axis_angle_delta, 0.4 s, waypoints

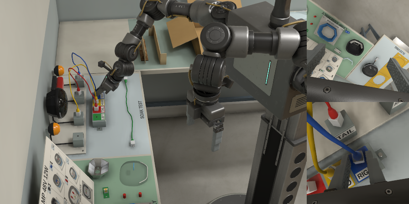R 492 -629 60, 47 -44 -77, -68 -74 0, 28. L 541 274 538, 0 0 -100, 0 100 0, 110. Base. Camera 1126 1038 1397, -39 -68 -62, -87 48 1

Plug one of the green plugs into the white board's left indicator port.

right position: -2.3 2.8 3.3; rotation: 0.49 0.54 -0.68 2.1
left position: 0.0 0.1 0.0
base: 0.0 0.0 0.0
